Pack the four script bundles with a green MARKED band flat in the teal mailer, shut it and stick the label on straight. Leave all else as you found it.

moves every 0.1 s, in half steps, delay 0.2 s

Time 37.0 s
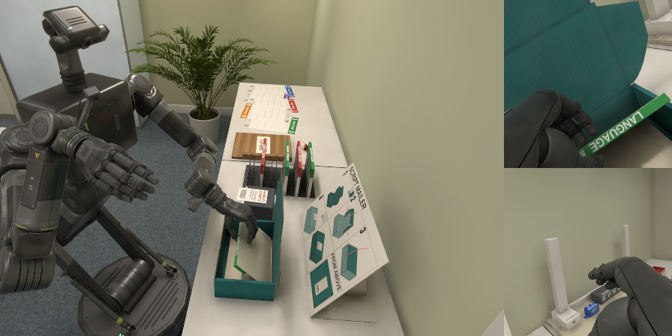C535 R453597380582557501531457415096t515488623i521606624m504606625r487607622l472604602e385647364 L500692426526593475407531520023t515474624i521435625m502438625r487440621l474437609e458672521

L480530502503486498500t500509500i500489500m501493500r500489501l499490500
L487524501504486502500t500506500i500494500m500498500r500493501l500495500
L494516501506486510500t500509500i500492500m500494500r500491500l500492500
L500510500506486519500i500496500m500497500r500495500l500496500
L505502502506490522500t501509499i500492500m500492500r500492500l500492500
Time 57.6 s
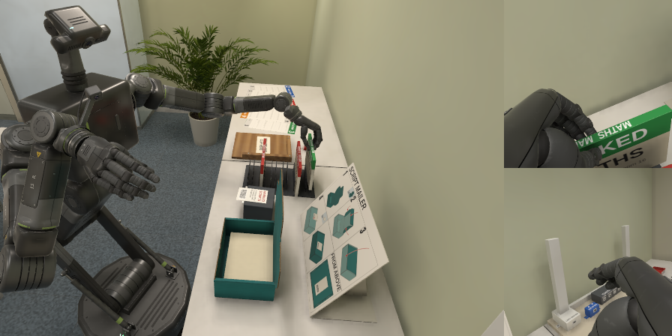C535 R453597381582557501531457415096t515488623i521606624m504606625r487607622l472604602e385647364 L570668537514592464401517504007t515466624i520443623m503444626r488444621l473444609e466645576

L455400445497508486500e495484519
L451418442498508488500e494490515
L447444447500508491500t498480492i500509497
L445460451500510496500
L429478444503512501500
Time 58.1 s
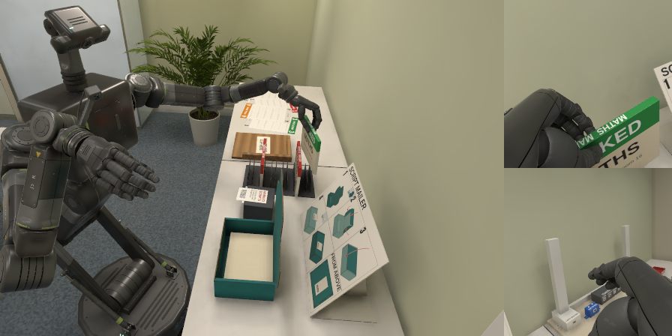C535 R453597381582557501531457415096t515488623i521606624m504606625r487607622l472604602e385647364 L562644526521590462404526508006t517464624i520441624m503446625r487446620l472445609e465640580

L411486436507514505500
L398498429509516508500
L396506426510516510500
L408512430508514509500
L423512438507510508500t497480492i500509497r501501500
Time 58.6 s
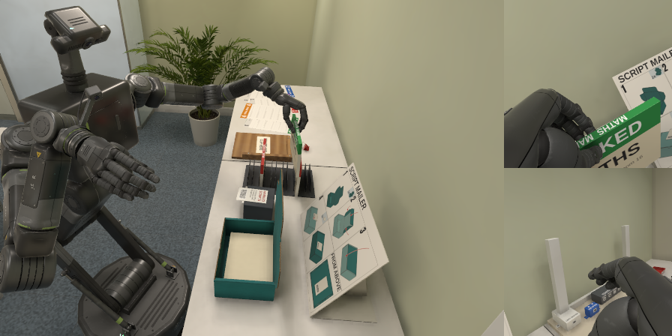C535 R453597381582557501531457415096t515488623i521606624m504606625r487607622l472604602e385647364 L542641511515592464405523520006t517465624i520441624m503446626r487446620l472445609e463641582

L437510441506506506500
L445512435504504502500
L447514418
L446518397498498497500
L449518382496494493500
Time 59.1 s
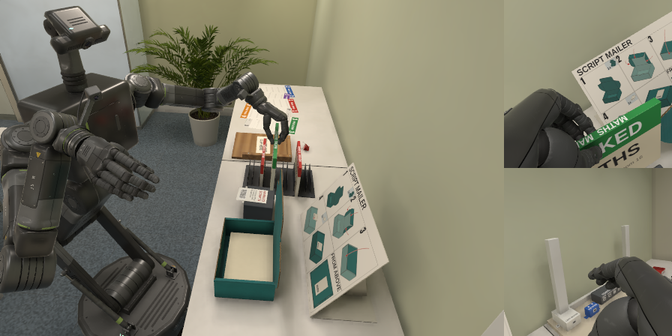C535 R453597381582557501531457415096t515488623i521606624m504606625r487607622l472604602e385647364 L525645495509594468405518527006t516465624i521441624m503445626r488446621l472445609e465645576

L453520377496492489500
L458518377496490489500t496480492m502511495e522526400
L461520375494490490500e518524393
L464518376493490488500e511524390
L467520376493490488500e502524386
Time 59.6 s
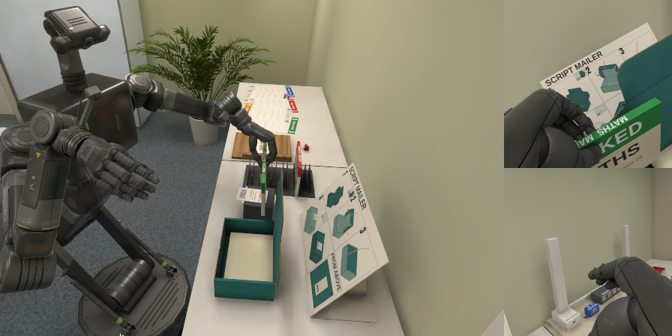C535 R453597380582557501531457415096t515488623i521606624m504606625r487607622l472604602e385647364 L515651466517593466405525520006t516465624i521441624m503445626r488446621l472445609e471652553

L471518379494490485500e496518387
L476516387494492485500e490514397
L482514407495496487500e488510417
L489508428496498489500e489506440
L496506447496498489500e491502455
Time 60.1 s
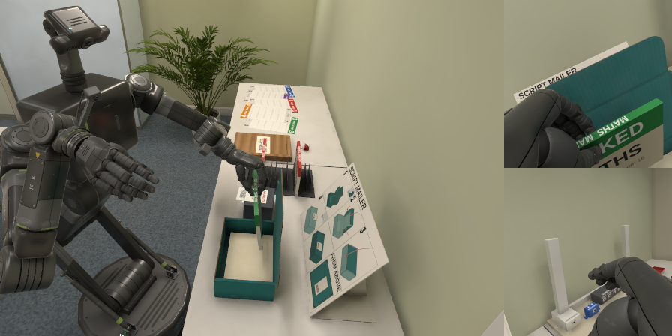C535 R453597380582557501531457415096t515488623i521606624m504606625r487607622l472604602e385647364 L508656436530588464407536512006t516465624i521442624m503445626r488446621l472445609e470656527

L496504461497500490500
L497500479499500494500
L498498492t495481492i500510496r500502499
hold
hold
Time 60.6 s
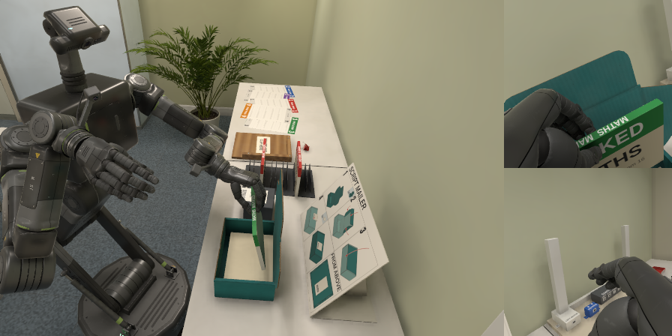C535 R453597380582557501531457415096t515488623i521606624m504606625r487607622l472604602e385647364 L508658425536585463410543510006t516465624i521442624m503445626r488446621l472445609e469656520

hold
hold
hold
L499496507
hold
hold
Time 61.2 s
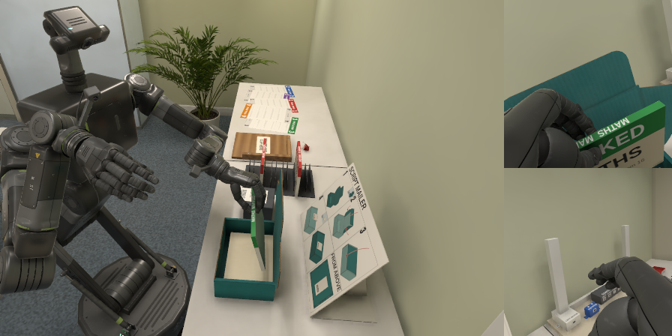C535 R453597380582557501531457415096t515488623i521606624m504606625r487607622l472604602e385647364 L508658425536585462410543510007t515466624i521443624m503446626r488446621l472445609e469656520

hold
L499506503500502496500
L499518503501504493500
L502540503500502488500
L505554504500500484500
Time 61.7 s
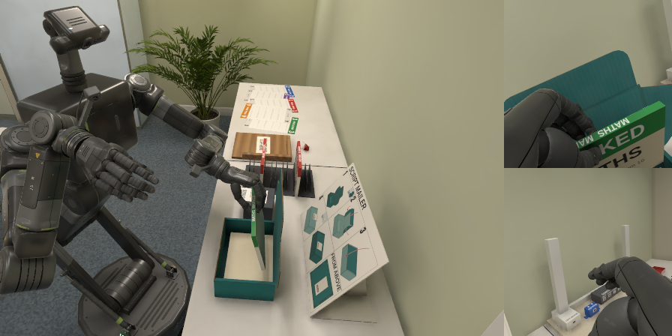C535 R453597380582557501531457415096t515488623i521606624m504606625r487607622l472604602e385647364 L508659425537585462411544511007t515466624i521443624m503446626r488446621l472445609e468658521

L505562504500502484500
L504556502499504487500e488524520
L501544502500504491500e493516516
L499532503t497485495i500506498m501509496r500501500e494510510
L498522504504506507500t499495499i500502500m500503499
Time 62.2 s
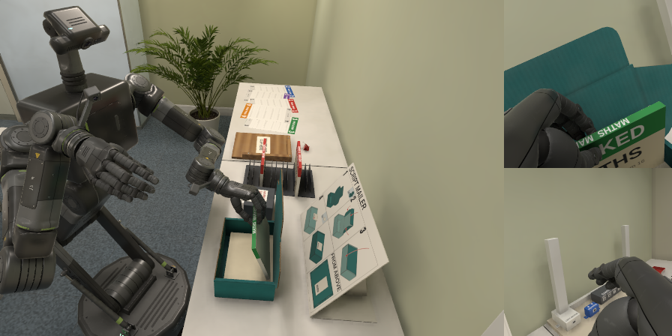C535 R453597380582557501531457415096t515488623i521606624m504606625r487607622l472604602e385647364 L509672425545580462417553513007t515466624i521443624m504446626r488446621l472445609e465664525

L492516502508510518500t500501500i500499500m500499500r500499500
L483516503512506525500t500501500i500499500r500498500l500498500
L472524504514498529500t499499500i500500499m500501500r500499500l500499500
L469530502514492524500t499499500m500500499l500499500
L469532502512490521500t499501499i500497500m500497499r500497500l500497500
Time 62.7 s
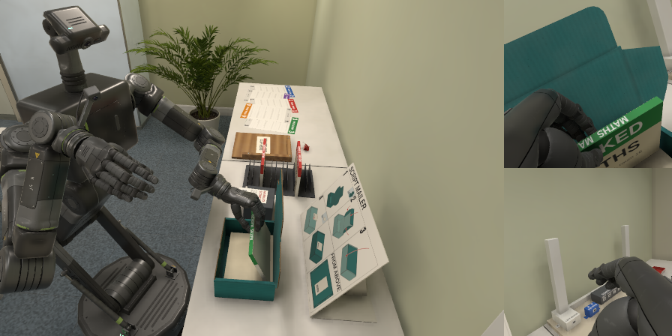C535 R453597380582557501531457415096t515488623i521606624m504606625r487607622l472604602e385647364 L507678425535587465412543520010t516468624i521441624m503444626r488445621l472444609e465663525

L470536503509488511500t500507499i500489502m500488500r500492500l500490500
L472534504506488503500t500501499i500495501m501490499r500493500l500493500e488512484
L472534504505490497500t500505499i500492501m501489499r500490501l500491500
L476532502506490494500t500503500m500496500l500494500
L479536503505490493500t500509500i500489501m500494501r500490500l500490500
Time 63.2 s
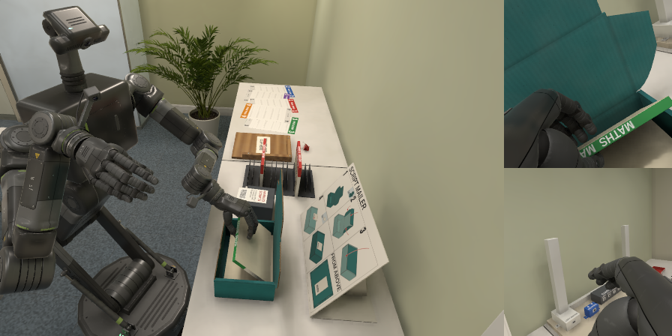C535 R453597380582557501531457415096t515488623i521606624m504606625r487607622l472604602e385647364 L499687426527593475406531514024t515474624i521435625m504434625r488438621l472435609e462666520

L482536501505488493500i500494500m500497500r500495500l500494500
L489530501505488497500t500510500i500491500m500493500r500491500l500492500
L493520499507490505500t501505500i500497500m500497500r500496500l500496500
L498510501505494513500t501508499i500493500m500493500r500492500l500492500
L501502502503498517500t501506499i500496500l500495500
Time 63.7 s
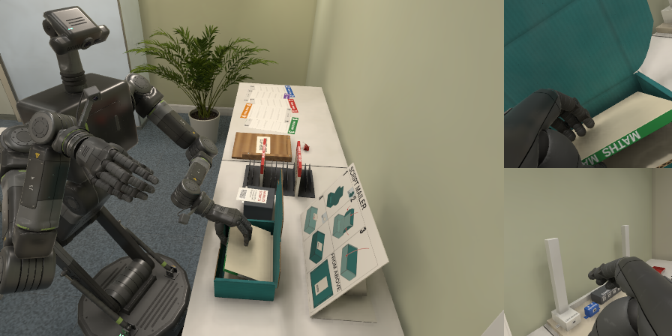C535 R453597380582557501531457415096t515488623i521606624m504606625r487607622l472604602e385647364 L496696426533593482406535507048t514487624i521422625m504425625r488425622l472423609e458670515

L504498502i500499500l500496500
L502496503500500504500t500500501
L499498503t500495501
Lt500494501
hold
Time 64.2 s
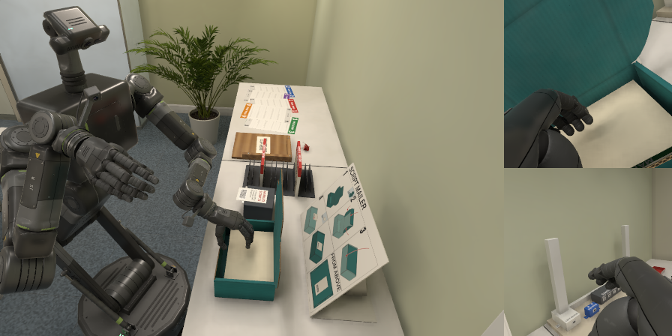C535 R453597380582557501531457415096t515488623i521606624m504606625r487607622l472604602e385647364 L496697426525596484404526506059t515493624i521419625m504419625r488419622l472416609e458669514

hold
L499482503
L499462507498498501500t500498500i500503500m500503500r500503500l500504500e512484500
L503434521489496501500t500495500i500505500m500505500r500505500l500506500
L507416542479490500500i500505500m500505500r500505500l500506500
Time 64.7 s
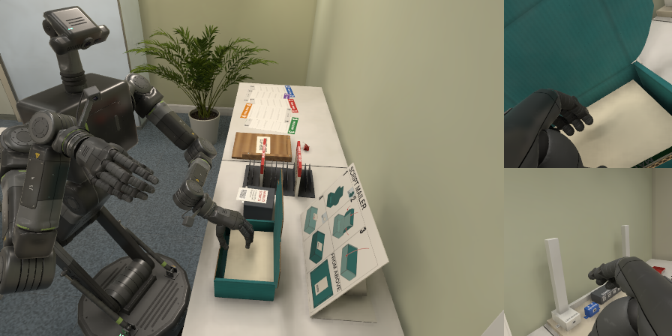C535 R453597380582557501531457415096t515488623i521606624m504606625r487607622l472604602e385647364 L496695426525596485404526506053t515488624i521419625m504420625r488419622l472416609e459668514

L511412565464484497500t499496500i500505500m500505500r500505500l500506500
L515418583455478498500t499496500i500505500m500504500r500505500
L515430588453476499500t500496500l500502500e502518584
L513438580456480500500t500499500i500501500m500501500
L508452560467484498500t501494499i500504499m500502499
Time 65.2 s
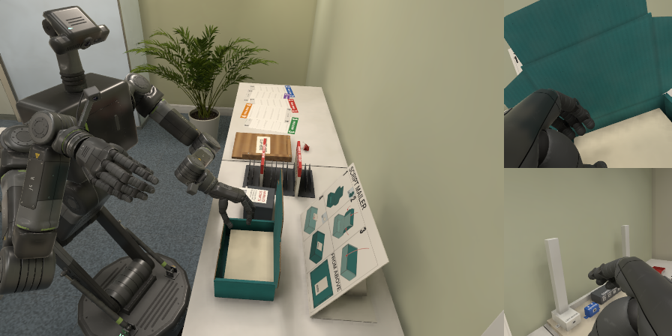C535 R453597380582557501531457415096t515488623i521606624m504606625r487607622l472604602e385647364 L498676438529589464404526488039t515481624i521427625m504427625r488427622l473426609e461670529

L506468538478490498500t500498500i499500500m500501500
L502484520490494499500t500496500i500502500m500501500
Lt500501500i500498500m500499500
Lt500501500m500499500
hold
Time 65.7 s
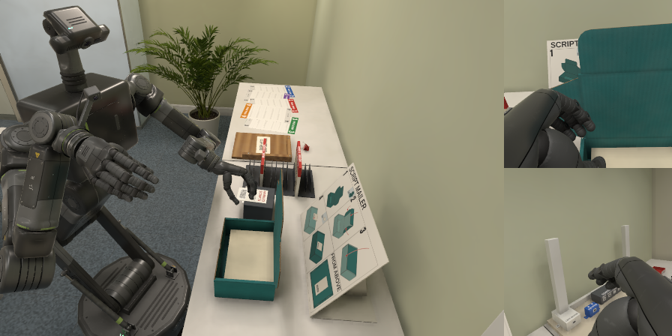C535 R453597380582557501531457415096t515488623i521606624m504606625r487607622l472604602e385647364 L500667449534579449406523473032t515477624i521430625m504429625r488428622l473426609e460672537

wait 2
B500499501
B501493507
B503481520
B506468535
L497498490500500500500 B509457547
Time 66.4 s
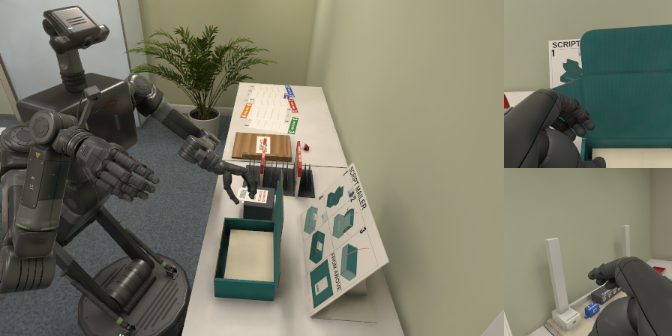C535 R454597381582557502532457416096t515488623i521606624m504606625r487607622l472604602e387647361 L501667449535579450407523472035t515478624i521428625m504428625r488428622l473426609e458672536

B511449555
B512444559
B512445559
B511450555
B509457548
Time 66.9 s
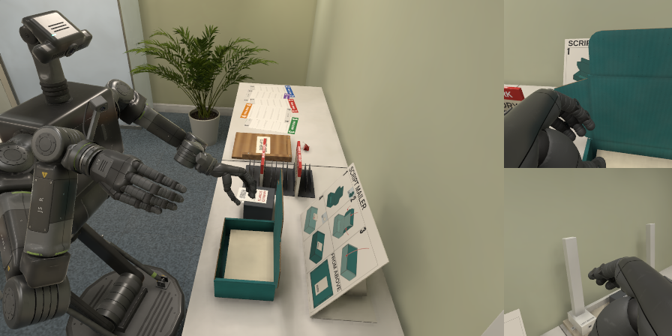C535 R468597371581556518547457423096t515488623i521606624m504606625r487607622l472604602e407647340 L501667447543579457414523455035t515478624i521428625m504428625r488428622l473426609e443672525

B506467536
B503480522
hold
hold
hold
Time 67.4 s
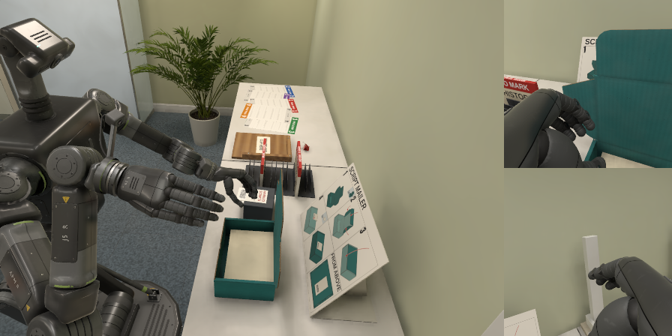C535 R480597367577557529557457430096t515488623i521606624m504606625r487607622l472604602e422647330 L503668447549579464421523444035t515478624i521428625m504428625r488428622l473426609e435672518

hold
hold
hold
hold
hold
